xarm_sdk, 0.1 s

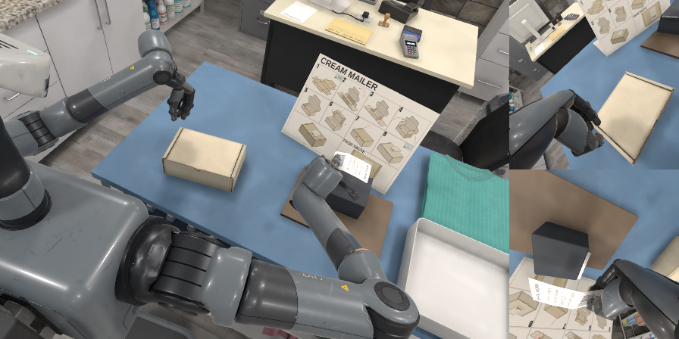R 616 -421 1024, 94 -32 -10, 3 39 -92, 0, tips 16 40 123, 24 50 125, 6 44 67, -13 41 60. L 577 49 1045, -35 4 -94, -89 30 34, 14, tips 17 -32 123, 25 -62 125, 6 -63 125, -14 -63 121. Base. Camera -105 -315 1767, 62 10 -78, 31 -94 12
right.set_servo_cartesian([616.4, -420.5, 1024.2, -96.2, 22.0, -110.8])
right.set_gripper_position(0)
right.move_thumb(15.8, 39.6, 123.2)
right.move_index(23.7, 49.8, 124.7)
right.move_middle(5.6, 44.0, 67.3)
right.move_ring(-13.3, 41.1, 59.9)
left.set_servo_cartesian([577.0, 49.4, 1045.1, 160.1, -4.0, -106.9])
left.set_gripper_position(126)
left.move_thumb(17.0, -31.5, 123.4)
left.move_index(24.9, -62.0, 124.9)
left.move_middle(5.6, -62.5, 124.6)
left.move_ring(-14.0, -62.8, 121.2)
base.move(0.0, 0.0, 0.0)

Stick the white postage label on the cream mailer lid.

right.set_servo_cartesian([615.6, -420.4, 1045.9, -96.2, 22.0, -110.9])
right.move_thumb(17.7, 43.8, 121.9)
right.move_index(23.6, 45.1, 123.4)
right.move_middle(5.6, 44.0, 67.8)
right.move_ring(-13.2, 41.3, 59.8)
left.set_servo_cartesian([576.8, 49.5, 1045.3, 160.1, -4.0, -106.9])
left.set_gripper_position(131)
left.move_thumb(16.3, -30.9, 123.8)
left.move_index(24.5, -62.2, 124.9)
left.move_middle(5.6, -62.7, 124.7)
left.move_ring(-14.3, -63.2, 121.2)
